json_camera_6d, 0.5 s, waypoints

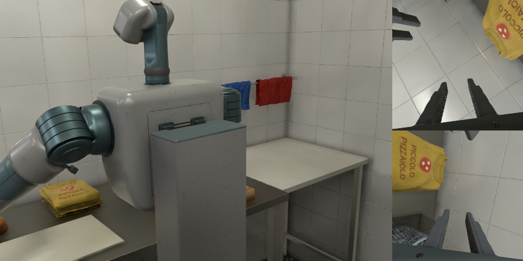R -424 31 1628, -46 40 79, -35 -90 25, 36. L -569 81 1531, -32 -11 94, -34 94 0, 45. Base. Camera 710, -2 -97 -24
{"right": {"position": [-0.424, 0.031, 1.628], "rotation": [-0.817, 0.160, -0.554, -0.346, -0.905, 0.249], "gripper": 0.036}, "left": {"position": [-0.569, 0.081, 1.531], "rotation": [0.887, 0.318, 0.335, -0.337, 0.941, -0.002], "gripper": 0.045}, "base": [0.000, 0.000, 0.000]}

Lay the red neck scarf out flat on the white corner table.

{"right": {"position": [-0.352, 0.009, 1.662], "rotation": [-0.805, 0.154, -0.573, -0.032, -0.976, -0.217], "gripper": 0.040}, "left": {"position": [-0.492, 0.058, 1.524], "rotation": [0.847, 0.031, 0.531, -0.220, 0.929, 0.297], "gripper": 0.045}, "base": [0.000, 0.000, 0.000]}
